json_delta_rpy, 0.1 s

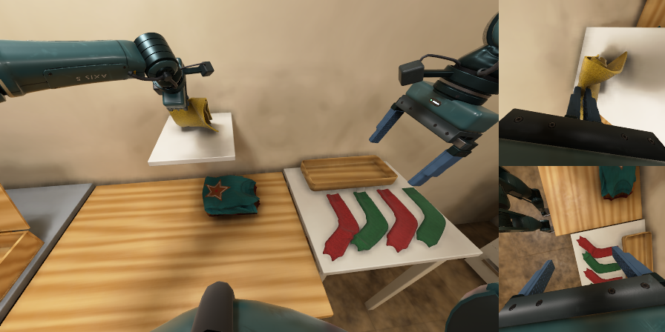R 362 -327 1216, 9 20 -97, 100 0 10, 108. L 684 99 1224, 75 -1 -66, -66 2 -75, 7. Base. Head -8 40. Camera 114 -12 1436, 76 -11 -64, -14 -99 0

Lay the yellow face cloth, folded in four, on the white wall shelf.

{"left": {"position": {"x": -6.8, "y": 0.9, "z": -1.3}, "rotation": {"roll": -0.2, "pitch": 0.1, "yaw": 0.0}, "grip": 0.04}}
